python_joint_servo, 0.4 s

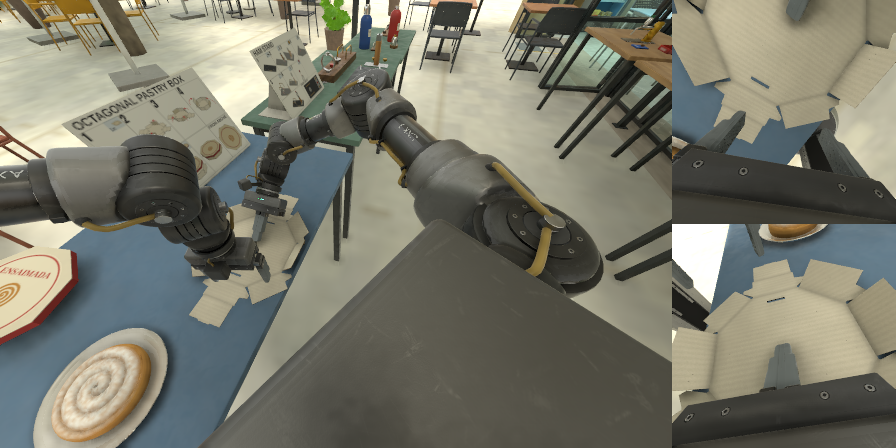R joints 91 31 -119 80 -34 50 -144, 525 -138 817, -36 68 -64, 88 47 1, 0. L joints 107 -8 -105 104 -69 12 -22, 407 -47 876, 0 -1 -100, -69 -72 0, 103. Torso joints 644. Base. Camera 104 -52 1334, 46 -43 -78, -68 -73 0
right.servo_j([1.596, 0.547, -2.080, 1.403, -0.600, 0.880, -2.505])
right.gripper.move(0.000)
left.servo_j([1.869, -0.132, -1.824, 1.811, -1.212, 0.213, -0.392])
left.gripper.move(0.103)
torso.move(0.644)
base.move(0.000, 0.000, 0.000)

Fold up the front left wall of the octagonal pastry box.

right.servo_j([1.590, 0.543, -2.085, 1.399, -0.600, 0.873, -2.507])
left.servo_j([1.877, -0.201, -1.816, 1.852, -1.195, 0.204, 0.037])
torso.move(0.646)
